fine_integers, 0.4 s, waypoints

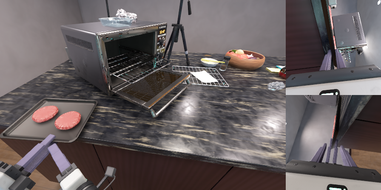R 327 343 11, 51 86 0, 0 0 -100, 56. L 371 402 9, 99 -11 -1, 1 0 100, 17. Camera 156 14 428, 79 13 -59, 16 -99 0
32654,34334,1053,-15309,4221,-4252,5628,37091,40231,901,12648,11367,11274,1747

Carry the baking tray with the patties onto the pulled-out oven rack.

32642,34327,1058,-15333,4199,-4236,5628,36954,39960,993,12627,11247,11281,4248
